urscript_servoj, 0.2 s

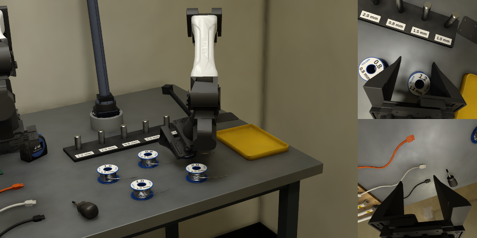R joints -1 25 75 80 87 0, 399 -294 120, 1 6 -100, 1 100 6, 75. L joints 21 30 103 77 66 32, 242 133 40, -57 -22 -79, -31 95 -4, 75. Camera 1683 -306 688, -89 28 -37, 31 95 -2
servoj([-0.0112, 0.4283, 1.3069, 1.4013, 1.5105, -0.0010]) # right
rq_move(0) # right
servoj([0.3645, 0.5167, 1.7992, 1.3451, 1.1501, 0.5535]) # left
rq_move(0) # left

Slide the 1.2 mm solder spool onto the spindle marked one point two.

servoj([0.3712, 0.5009, 1.8136, 1.3223, 1.1729, 0.5535]) # left
rq_move(1) # left
